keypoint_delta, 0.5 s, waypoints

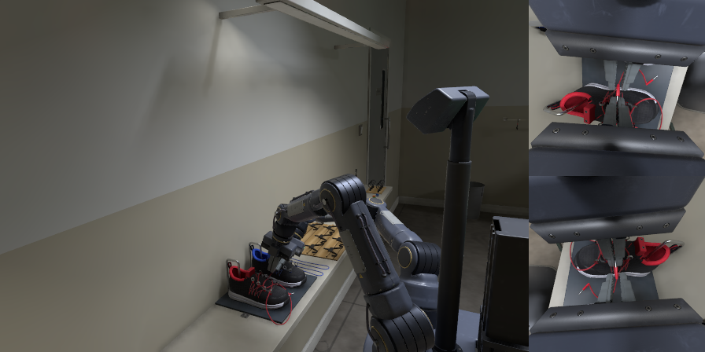R 15 611 1191, -55 68 -49, -83 -34 45, 12. L 1 599 1156, -28 94 20, 82 34 -45, 2. Base. Camera 719, -1 23 97, 100 4 0

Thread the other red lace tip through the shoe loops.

R500500500490496505510504495 L500500500508503495492496505 B500500500
